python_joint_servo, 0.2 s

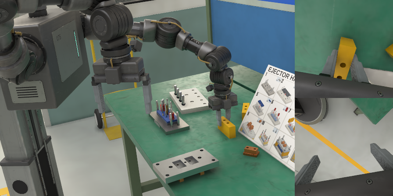R joints 150 51 -136 123 -76 31 -112, 411 -390 1221, 0 0 -100, 99 -13 0, 110. L joints 81 15 -118 46 -61 14 61, 642 272 860, 0 0 -100, 91 42 0, 28. Torso joints 835. Base. Camera 646 -1220 1568, -19 91 -36, 98 16 -11
right.servo_j([2.612, 0.893, -2.373, 2.144, -1.324, 0.537, -1.947])
right.gripper.move(0.110)
left.servo_j([1.406, 0.264, -2.057, 0.799, -1.073, 0.236, 1.072])
left.gripper.move(0.028)
torso.move(0.835)
base.move(0.000, 0.000, 0.000)

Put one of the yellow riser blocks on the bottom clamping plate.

right.servo_j([2.619, 0.898, -2.372, 2.154, -1.326, 0.537, -1.942])
left.servo_j([1.458, 0.345, -2.026, 0.970, -1.100, 0.178, 1.078])
left.gripper.move(0.019)
